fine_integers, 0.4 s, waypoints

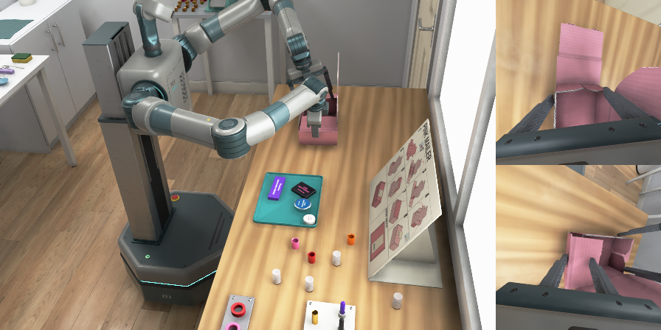R 655 -60 83, -1 50 -87, -1 87 50, 55. L 634 145 70, 26 7 -96, 93 26 27, 123. Base. Camera 788 -1622 1104, -20 77 -60, 98 19 -8
65518,-6038,8324,267,-30260,-8069,5511,63439,14496,7005,17881,23562,3230,12312,0,0,0

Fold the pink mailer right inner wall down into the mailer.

65618,-3307,5791,297,-31399,-1594,5356,63132,14549,5559,18172,23942,2550,12000,0,-7,-4
